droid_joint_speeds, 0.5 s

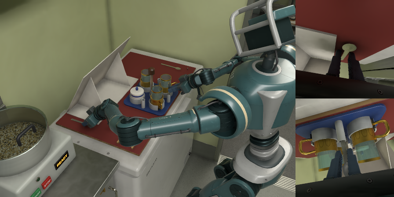R joints 57 25 -80 124 12 -83 71, 455 10 106, 76 28 -59, -33 94 1, 13. L joints 78 55 -102 80 -141 45 -105, 635 417 28, 66 25 -71, -35 94 1, 16. Torso joints 406. Base. Camera -311 915 1007, 56 -54 -63, -70 -72 -1

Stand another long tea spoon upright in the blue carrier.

[0.00, 0.00, 0.00, 0.00, 0.00, 0.00, 0.00, 0.80, -0.01, 0.01, 0.00, 0.00, -0.01, -0.01, 0.01, 1.00, 0.000, 0.000, 0.000, 0.000]
